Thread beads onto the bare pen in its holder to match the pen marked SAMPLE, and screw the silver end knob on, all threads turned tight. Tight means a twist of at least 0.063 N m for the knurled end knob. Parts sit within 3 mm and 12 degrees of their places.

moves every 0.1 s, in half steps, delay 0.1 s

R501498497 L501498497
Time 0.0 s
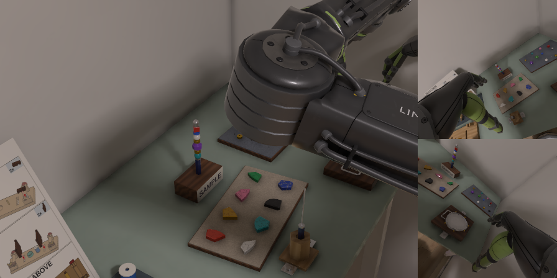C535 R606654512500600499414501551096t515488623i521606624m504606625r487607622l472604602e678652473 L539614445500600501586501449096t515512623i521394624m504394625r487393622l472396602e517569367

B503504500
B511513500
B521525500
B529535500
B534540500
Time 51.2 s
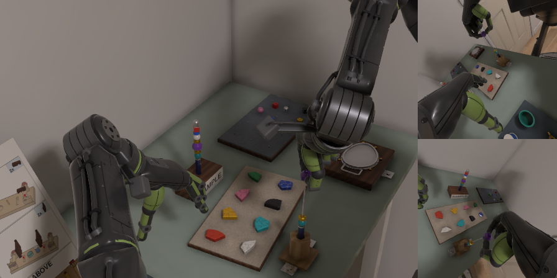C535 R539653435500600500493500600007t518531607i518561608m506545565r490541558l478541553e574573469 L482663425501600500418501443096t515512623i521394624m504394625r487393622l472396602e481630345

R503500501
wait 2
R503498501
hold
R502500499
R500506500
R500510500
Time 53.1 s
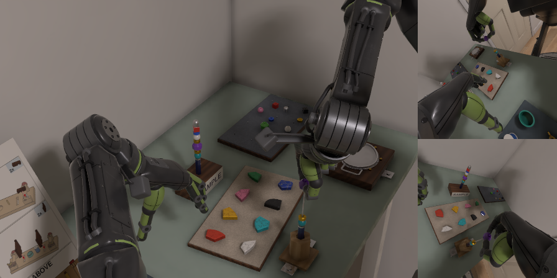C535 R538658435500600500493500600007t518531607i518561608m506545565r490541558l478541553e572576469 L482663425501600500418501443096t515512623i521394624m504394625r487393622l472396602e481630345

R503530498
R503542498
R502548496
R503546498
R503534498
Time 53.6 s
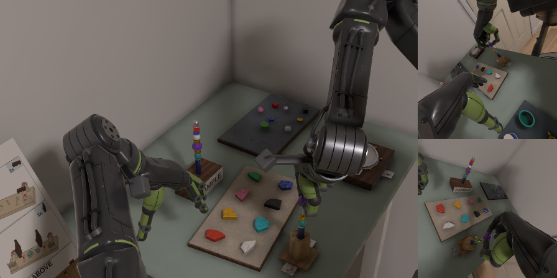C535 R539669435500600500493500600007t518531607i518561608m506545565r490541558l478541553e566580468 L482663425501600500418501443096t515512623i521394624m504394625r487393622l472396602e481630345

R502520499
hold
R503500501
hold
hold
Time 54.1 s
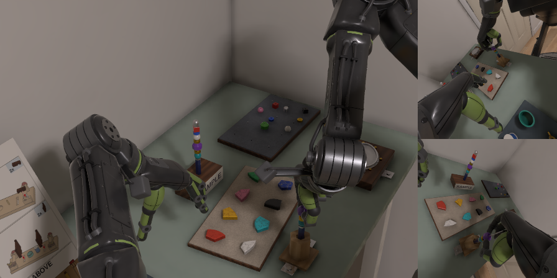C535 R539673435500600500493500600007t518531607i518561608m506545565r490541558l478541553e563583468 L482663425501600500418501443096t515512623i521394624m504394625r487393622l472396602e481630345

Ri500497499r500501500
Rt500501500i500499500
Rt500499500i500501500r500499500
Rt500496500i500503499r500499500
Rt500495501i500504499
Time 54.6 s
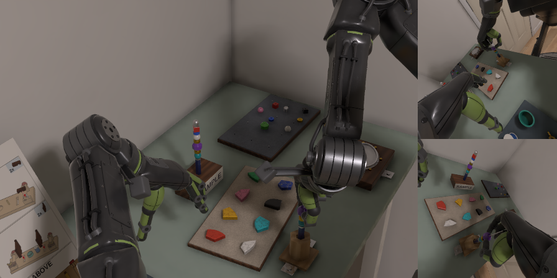C535 R539673435500600500493500600009t518530607i518563608m506545565r490541558l478541553e563583468 L482663425501600500418501443096t515512623i521394624m504394625r487393622l472396602e481630345

hold
Rt500499500i500503500m500499503r500500502l500500502
R502498499m500499505l500499504
R502496499m500500506r500501504
R502486499m500500506r500500504l500500503
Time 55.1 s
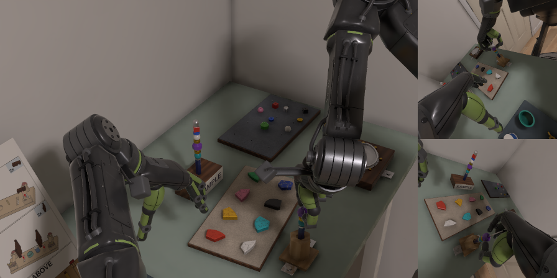C535 R539673435500600500493500600013t518527607i518567608m506544570r490541560l478540556e563583468 L482663425501600500418501443096t515512623i521394624m504394625r487393622l472396602e481630345

R502472499r500500504l500500502
R503446501l500500502
R503426501m500500501r500500502
R500426504m500500501r500500502
R498438515i499500500
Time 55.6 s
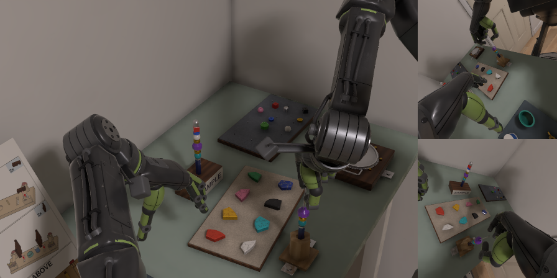C535 R539658435500600500493500600013t518527607i518567608m506544574r490541565l478540558e571576470 L482663425501600500418501443096t515512623i521394624m504394625r487393622l472396602e481630345

R492460543r500499501l501499501
R487480572
R484492593501502502500e554518555
R485498602e559522555
R486498604e558528553
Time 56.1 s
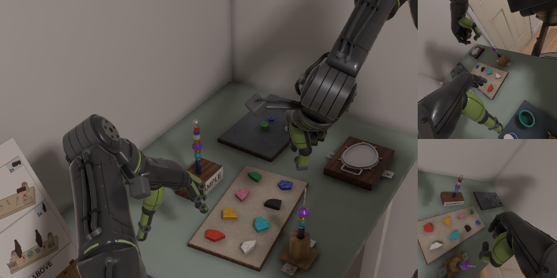C535 R535653455500600500494500600013t518527607i517567608m506544574r490540566l479539559e586578482 L482663425501600500418501443096t515512623i521394624m504394625r487393622l472396602e481631345

R489498605e557530549
R491500605e559530543
R494498606e557532537
R497498606e554532532
R500498607e552530529
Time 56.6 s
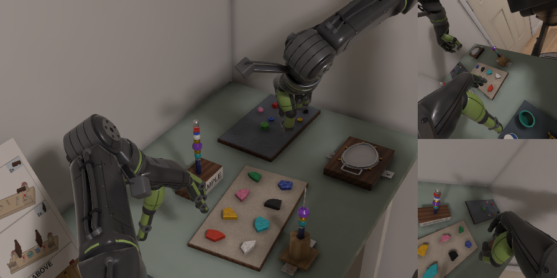C535 R533653482500600500494500600013t518527607i517567608m506544574r490540566l479539559e599585492 L482663425501600500418501443096t515512623i521394624m504394625r487393622l472396602e481631345

R506500606501502502500e549530525
R510506605e545542526
R515516602e541552526
R519528600e539558525
R523542592e537558521
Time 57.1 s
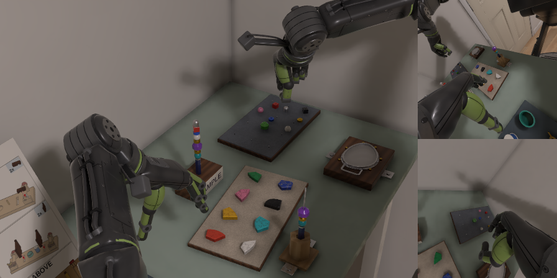C535 R536656511500600499495501600013t518527607i517567608m506544574r490540566l479539559e612596499 L482663425501600500418501443096t515512623i521394624m504394625r487393622l472396602e481630345

R528554584e534554516
R530562576e530558514
R533568569e533552510
R536572564501502502500e528542506
R539574561e528538503
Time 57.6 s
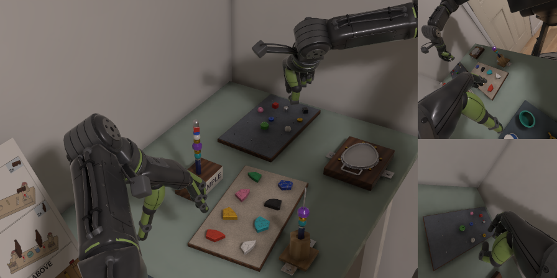C535 R545672533501600499495501600013t518527607i517567608m506544574r490540566l479539559e622611503 L482663425501600500418501443096t515512623i521394624m504394625r487393622l472396602e481630345

R538572552e523538502
R533566541
R521548522
R510528508
R503512501
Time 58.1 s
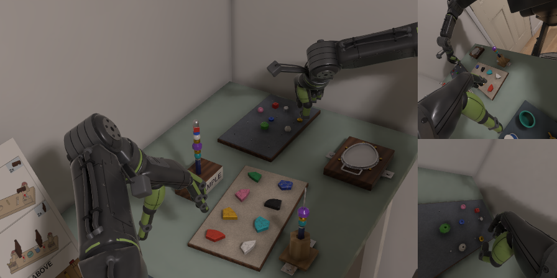C535 R553690544500600499495501600013t518527607i517567608m506544574r490540566l479539559e627619503 L482663425501600500418501443096t515512623i521394624m504394625r487393622l472396602e481631345

R501504497
R501500497
hold
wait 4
R501496497
R500494496
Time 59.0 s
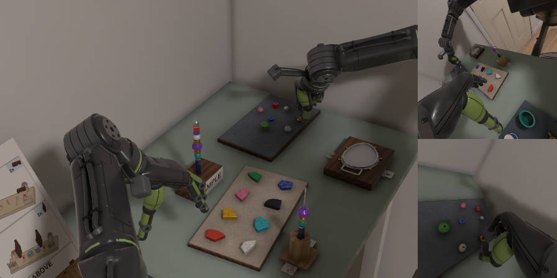C535 R553691545500600500495500600013t518527607i517567608m506544574r490540566l479539559e627620504 L482663425501600500418501443096t515512623i521394624m504394625r487393622l472396602e481631345

hold
hold
hold
R500504500
R500512500
R502518499
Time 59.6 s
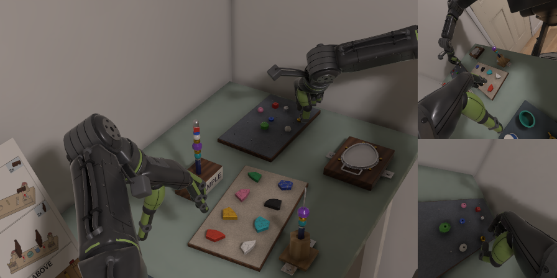C535 R553693545500600500495500600013t518527607i517567608m506544574r490540566l479539559e627620504 L482663425501600500418501443096t515512623i521394624m504394625r487393622l472396602e481631345

R502518499
R501514497
R501508497
hold
hold
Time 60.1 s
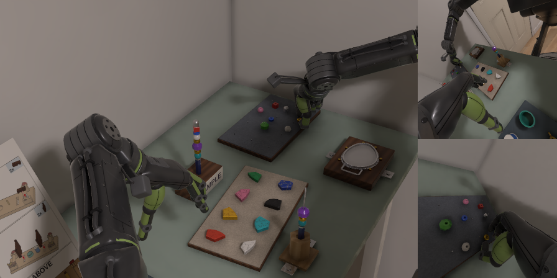C535 R553696545500600500495500600013t518527607i517567608m506544574r490540566l479539559e626621504 L482663425501600500418501443096t515512623i521394624m504394625r487393622l472396602e481631345

hold
Rt500505500i501495500
hold
Ri501495500
Ri500495500
R501498497i500495500
Rt500498500i501495500
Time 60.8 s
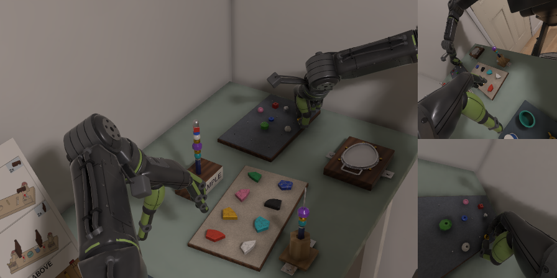C535 R553696545500600500495500600005t518532607i518561608m506544574r490540566l479539559e626621504 L482663425501600500418501443096t515512623i521394624m504394625r487393622l472396602e481631345

Rt500496500i501495500
Ri501495500
Ri500495500
Rt500501499i500499499
Rt500504498i500499498m500500499r500500499l500500499
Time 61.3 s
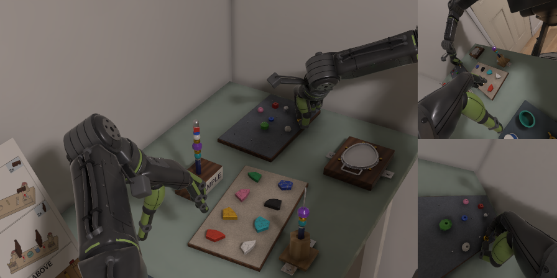C535 R553696545500600500495500600006t518528607i519554608m506544574r490540566l479539559e626621504 L482663425501600500418501443096t515512623i521394624m504394625r487393622l472396602e481631345

Rt500506498i500498498m500500497r500500497l500500497
Rt500504499
Ri501496498m500500497r500500497
Rm500500497r500500497l501501498
Rm500500497l501501498
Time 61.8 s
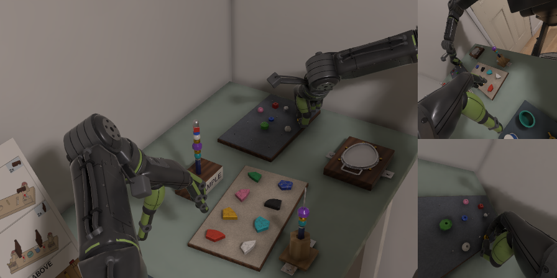C535 R553696545500600500495500600003t518532606i519556608m506544571r490540563l479539557e626621504 L482663425501600500418501443096t515512623i521394624m504394625r487393622l472396602e481631345

Rm500500497r500500497l501501498
R502490499m500500497l500500498
R502478499
R495458492m500500497r499501498l500501498
R486434478
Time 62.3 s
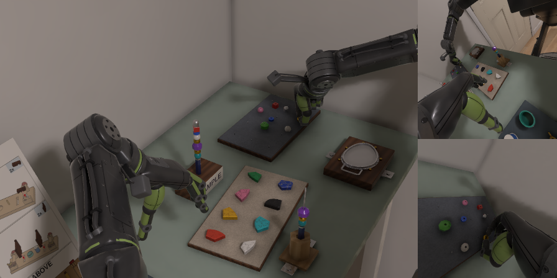C535 R553694545500600500495500600003t518532606i519556608m506544567r491540559l479540554e626621504 L482663425501600500418501443096t515512623i521394624m504394625r487393622l472396602e481631345

R474418462
R466416446e478468500
R462416437m500501500r500502499e471466499
R463418431e470464498
R465422427
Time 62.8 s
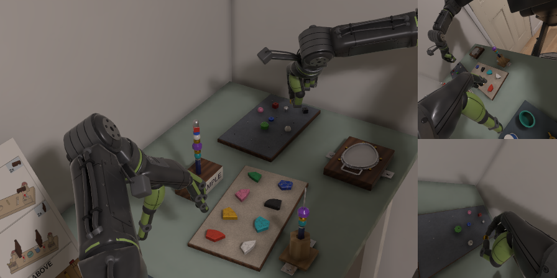C535 R545674534500600500496500600003t518532606i519556608m506544565r490541558l479541552e624615503 L482663425501600500418501443096t515512623i521394624m504394625r487393622l472396602e481630345

R470422424
R472430416499498498500
R474442407
R479458400e455464489
R484472394e451464486
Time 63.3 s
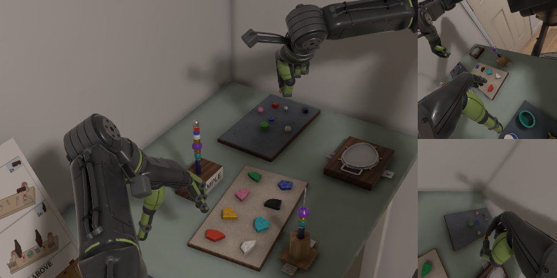C535 R537656513500600500495500600003t518532606i519556608m506545565r490542557l479541552e614606502 L482663425501600500418501443096t515512623i521394624m504394625r487393622l472396602e481630345

R489484391e448470486
R493492388500498500500e443470482
R497498388e442458473
R502498387e442442461
R506498387e441438452
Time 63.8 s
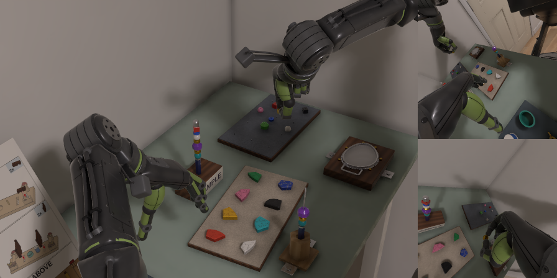C535 R533652481500600501494499600003t518532606i519556608m506545565r490542557l479541552e597592495 L482663425501600500418501443096t515512623i521394624m504394625r487393622l472396602e481630345

R509498388e442434442
R512500388499500498500e438444440
R514500389e440448432
R518502394e446448427
R517502401e450462432
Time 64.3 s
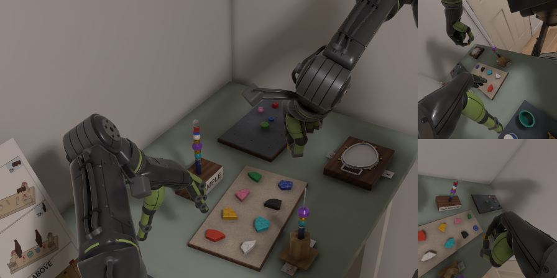C535 R535652454500600501494499600003t518532606i519556608m506545565r490542557l479541552e584579482 L482663425501600500418501443096t515512623i521394624m504394625r487393622l472396602e481630345

R516504421e458480449
R511506450497498499500e472492468
R507502474
R504500488
R501500494
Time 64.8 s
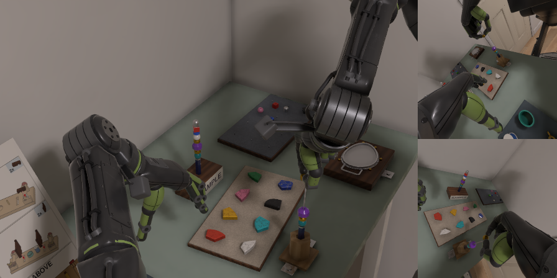C535 R538653436500600500493500600003t518532606i519556608m506545565r490542557l479541552e574573469 L482663425501600500418501443096t515512623i521394624m504394625r487393622l472396602e481630345

hold
hold
R502498499
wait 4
R504500502
hold
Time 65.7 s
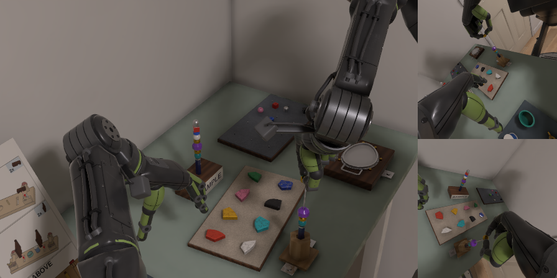C535 R538654435500600500493500600003t518532606i519556608m506545565r490542557l479541552e574573469 L482663425501600500418501443096t515512623i521394624m504394625r487393622l472396602e481630345

hold
hold
R504504500
R507508503
R507512503
R504514502
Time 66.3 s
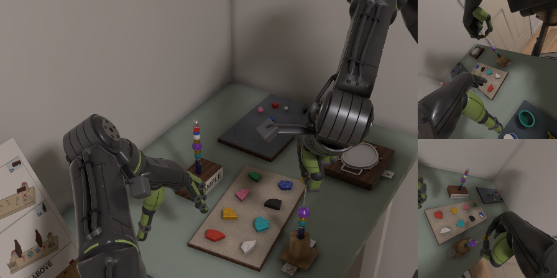C535 R539655436500600500493500600003t518532606i519556608m506545565r490542557l479541552e574574470 L482663425501600500418501443096t515512623i521394624m504394625r487393622l472396602e481630345

R502512499
R502508499
R502506499
R503506501
hold
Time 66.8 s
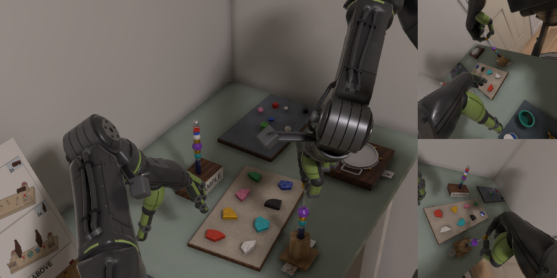C535 R539658436500600500493500600003t518532606i519555608m506545565r490542557l479541552e572575470 L482663425501600500418501443096t515512623i521394624m504394625r487393622l472396602e481630345

hold
hold
R502504499
R502510499
R502520499
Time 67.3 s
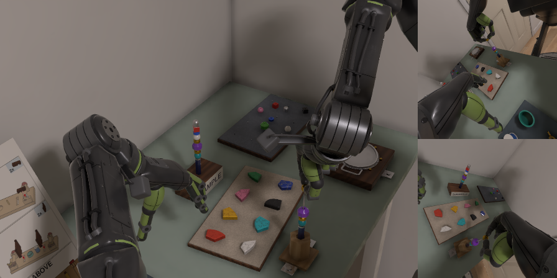C535 R539660436500600500493500600003t518532606i519555608m506545565r490542557l479541552e571576469 L482663425501600500418501443096t515512623i521394624m504394625r487393622l472396602e481630345

R502530499
R501534497
R501532497
R501524497
R503514498
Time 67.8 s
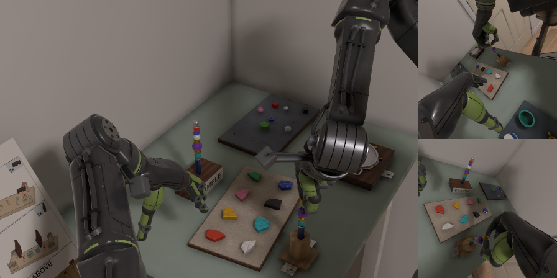C535 R539667436500600500493500600003t518532606i519555608m506545565r490542557l479541552e567579469 L482663425501600500418501443096t515512623i521394624m504394625r487393622l472396602e481630345

R502506499
hold
hold
hold
Rt499501500i500498499
Rt500500499i500499500
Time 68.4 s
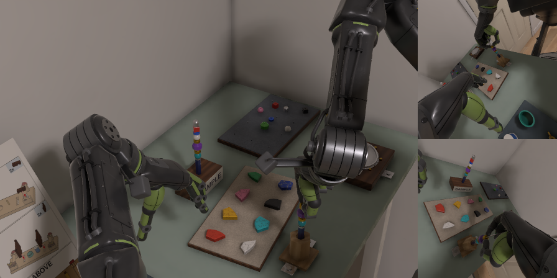C535 R539669435500600500493500600003t518532606i519555608m506545565r490542557l479541552e566580468 L482663425501600500418501443096t515512623i521394624m504394625r487393622l472396602e481630345

R503496501t500497500i500502500
Rt500495502i500504500
R502498499t500492500i499512499m500499502r500500502l500499502
Rt500497500i499510500m500499505r500498503
Rt500500499i499507500m500500506r500497504l500498505
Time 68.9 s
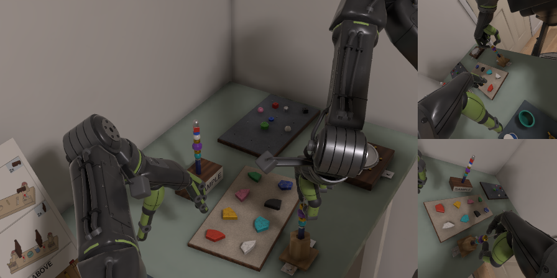C535 R539669435500600500493500600013t517526607i518563608m506544566r490542558l479541553e566580468 L482663425501600500418501443096t515512623i521394624m504394625r487393622l472396602e481630345

Rm500500506r500498504
R503492501m500500505r500499503l500499504
R503480501r500500502
R502458499r500500502
R502438499r500500502l501500502
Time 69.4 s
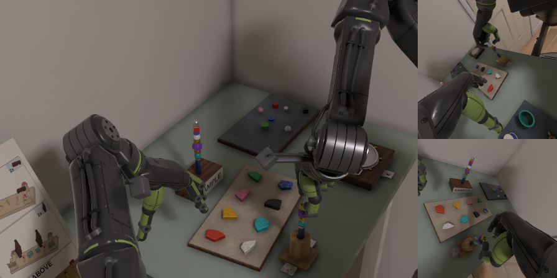C535 R539666436500600500493500600013t517527606i518567608m506544574r490540563l478539558e567579469 L482663425501600500418501443096t515512623i521394624m504394625r487393622l472396602e481630345

R504434510r500500502
R505448526500502500500
R504466554
R503484583r500500501
R506496603500502500500e574524567
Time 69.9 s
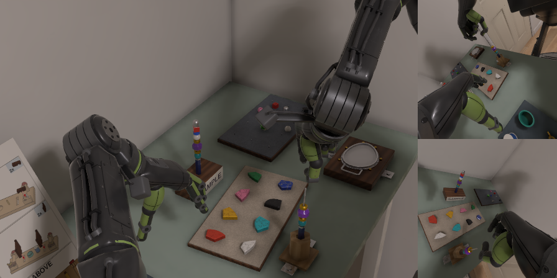C535 R539653447500600500494500600013t517527606i518567608m506544574r490540566l479539560e582576478 L482663425501600500418501443096t515512623i521394624m504394625r487393622l472396602e481630345

R508500609e579528564
R508498609501502502500e580534558
R505498608e577538550
R505500608e572540542
R505500608503502501500e565540535
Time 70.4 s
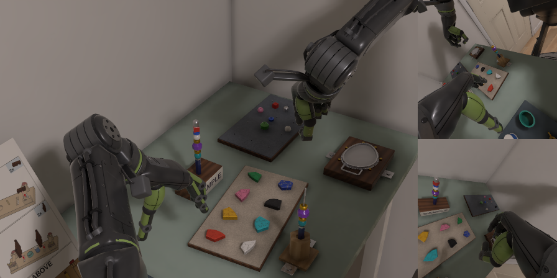C535 R541653477500600499496501600013t517527606i518567608m506544574r490540566l479539560e604585493 L482663425501600500418501443096t515512623i521394624m504394625r487393622l472396602e481630345

R503506609e558540527
R504518607501502502500e548544524
R504532602501502502500e539558527
R503546598e530570528
R503558590503502501500e520570523
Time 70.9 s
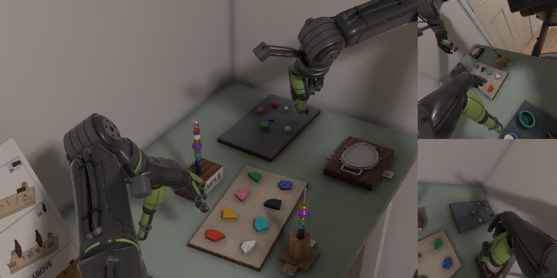C535 R543660506500600499497501600013t517527606i518567608m506544574r490540566l479539560e617600500 L482663425501600500418501443096t515512623i521394624m504394625r487393622l472396602e481630345

R503568583503504501500e514560517
R503572579e508550512
R502574577501502502500e504546510
R500574571501502502500e498546508
R501574561
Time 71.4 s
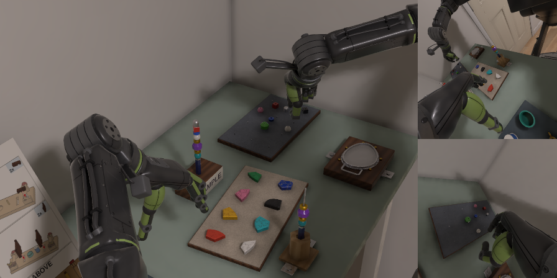C535 R544678526501600499500501600013t517527606i518567608m506544574r490540566l479539560e620611503 L482663425501600500418501443096t515512623i521394624m504394625r487393622l472396602e481631345

R500562545502502503500
R500540522
R499522506501502502500
R498508501
R499502498
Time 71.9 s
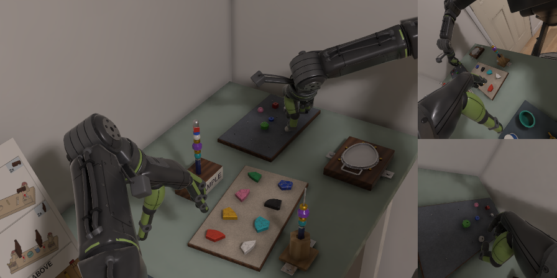C535 R545691535500600499501501600013t517527606i518567608m506544574r490540566l479539560e618618504 L482663425501600500418501443096t515512623i521394624m504394625r487393622l472396602e481630345

hold
hold
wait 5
R500496496
hold
hold
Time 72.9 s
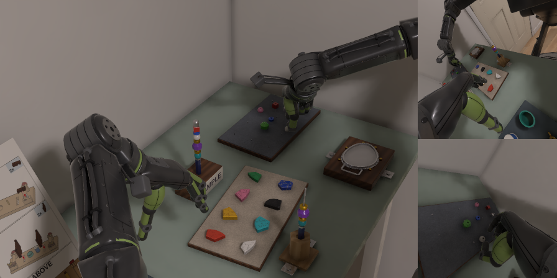C535 R544691534500600500501500600013t517527606i518567608m506544574r490540566l479539560e618618504 L482663425501600500418501443096t515512623i521394624m504394625r487393622l472396602e481630345

R499496498
hold
R501498497
R501504497
R501512497
R501516497
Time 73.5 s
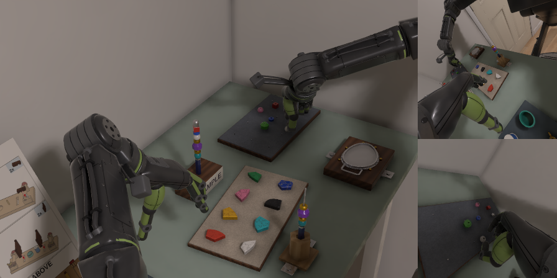C535 R544691534500600500501500600013t517527606i518567608m506544574r490540566l479539560e618618504 L482663425501600500418501443096t515512623i521394624m504394625r487393622l472396602e481630345

R502516499
R502514499
R501508497
R501502497
hold
